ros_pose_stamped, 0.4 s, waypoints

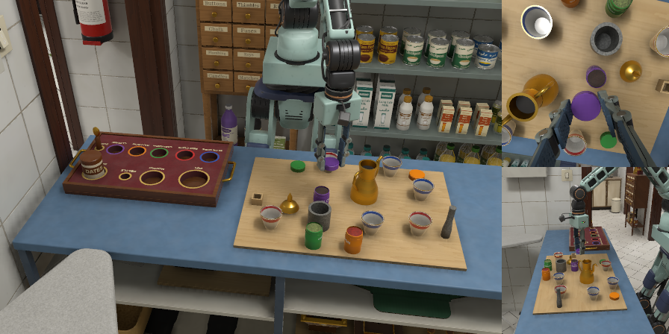R 561 124 142, -1 0 -100, 43 -90 0, 42. Base. Camera 1681 76 904, -81 -11 -58, -14 99 0
pose: {position: {x: 0.5610, y: 0.1235, z: 0.1424}, orientation: {x: 0.975, y: 0.221, z: -0.003, w: 0.001}}
gripper: {position: 0.0417}
base: {forward: 0.0000, left: 0.0000, turn_left: 0.000}

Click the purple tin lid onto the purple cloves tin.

pose: {position: {x: 0.5921, y: 0.1077, z: 0.1088}, orientation: {x: 0.982, y: 0.188, z: 0.000, w: 0.003}}
gripper: {position: 0.0306}
